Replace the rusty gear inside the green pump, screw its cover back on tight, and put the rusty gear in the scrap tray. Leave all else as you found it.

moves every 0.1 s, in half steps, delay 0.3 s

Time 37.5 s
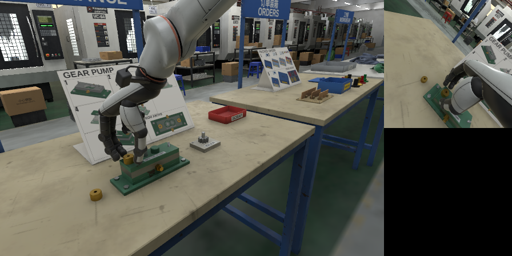C521 R454565375500600499414500550041t522535677i534597678m509597678r486557593l469556581e563452316

R495498506503526499500l500499502
R496498505503520499500
R498496504502512501500t500503499
Rt501505499
Rt501507499
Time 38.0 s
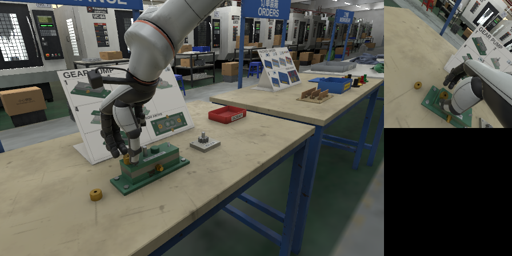C521 R452565377500600499429500570043t521533677i534597678m509597678r486557594l469556584e560453314

hold
Rt502508499
Rt502509499
hold
Rt503510498
Rt503511498
R500496504
R506496520500502500500t503511498
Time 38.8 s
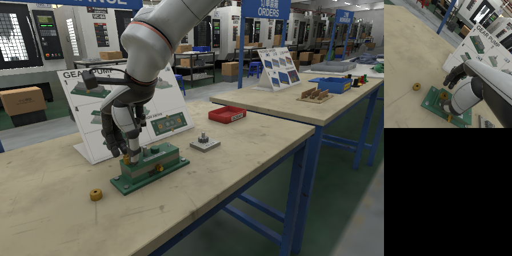C521 R452565377500600500432500573044t520532677i534597678m509597678r486557594l469555585e560454314

R509496537t503512498
R496496542t500514498
R478496534t501515498
R462498511t504513498
R460498490t504506499
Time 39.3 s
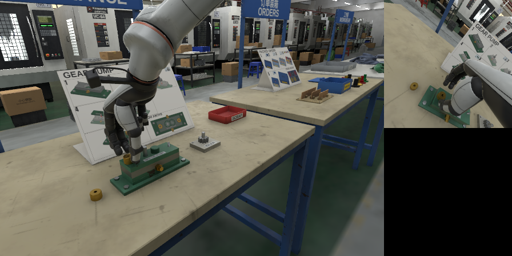C521 R453565381501600500432501573045t522531677i534597678m509597678r486557594l469555585e560454315

R472498471t501497500
R487496463t499491501
R507496461t498490502
R527498471
R540498490t497492502
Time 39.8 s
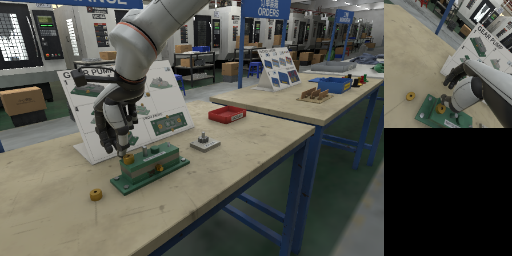C521 R445565382501600499432501573030t523546675i534597678m509597678r486557594l469555585e554458317

R544500510t495492501
R537500530t493493500
R523500541t491499499
R500498542t493504499
R478498532t497506499
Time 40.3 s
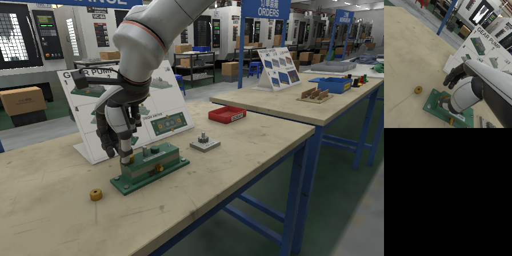C521 R450565377500600500432500574043t527533677i534597678m509597678r486557594l469555585e559454313

R466500511t500506500
R463498489t502505500
R472496469t506505500
R485498457t510501501
R505498456t512495502
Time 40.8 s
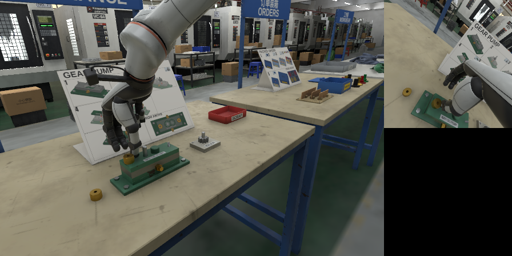C521 R449565385501600499432501573043t514533676i534597678m509597678r486557594l469555585e556457318

R527500466t508490502
R544500487t503488502
R545498508t499490501
R536500528t496493501
R523500540t493497500
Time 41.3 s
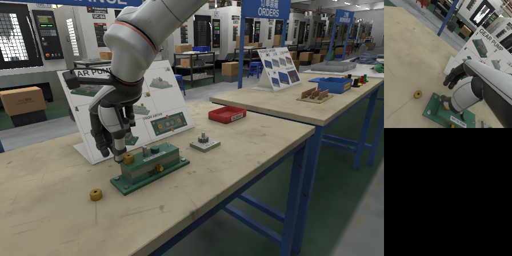C521 R446565377500600500432500573034t525542676i534597678m509597678r486557594l469555585e556456314

R501500540t492504500
R480498533t494508499
R465498513t497511499
R460496492t502512499
R468496470t506510499
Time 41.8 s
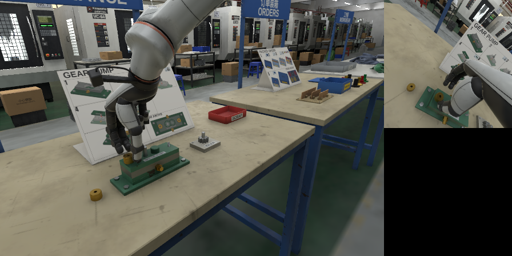C521 R453565383500600500432500573051t522525678i534597678m509597678r486557594l469555585e559455316

R485496457t510505500
R505496456t511498501
R529502467t507493502
R544502487t503490502
R543500502t499489502
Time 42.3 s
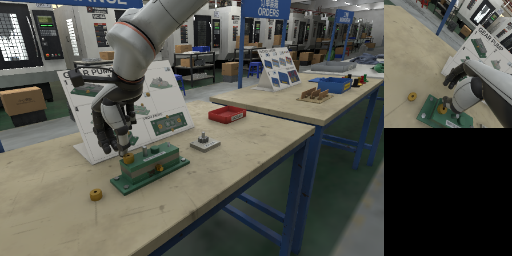C521 R444565381500600500432500573031t518545675i534597678m509597678r486557594l469555585e554458316

R530500507t494489502
Rt491493501
Rt491498500
Rt494501499
Rt496503499
